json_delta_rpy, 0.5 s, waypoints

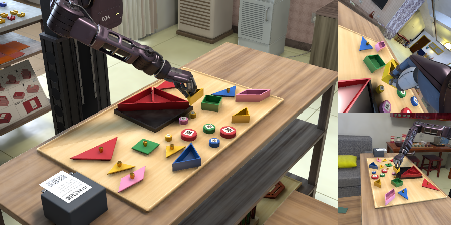R 560 -104 91, 21 18 -96, 72 63 28, 0, tips 12 35 104, 20 42 106, 5 45 105, -8 34 50, -18 33 45. Base. Camera 1380 -1233 838, -54 67 -51, 79 62 -1

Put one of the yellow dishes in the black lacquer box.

{"arm": {"position": {"x": -48.9, "y": -29.0, "z": -12.3}, "rotation": {"roll": 0.0, "pitch": 0.4, "yaw": 0.8}, "thumb": {"thumb_x": 6.9, "thumb_y": 35.3, "thumb_z": -24.6}, "index": {"index_x": -6.9, "index_y": -20.7, "index_z": -11.2}, "middle": {"middle_x": -1.3, "middle_y": -19.1, "middle_z": -12.2}, "ring": {"ring_x": 0.0, "ring_y": 0.5, "ring_z": -1.5}, "little": {"little_x": 0.0, "little_y": 1.0, "little_z": -1.2}}, "base": {"forward": -0.1, "left": 0.0, "turn_left": 0.0}}
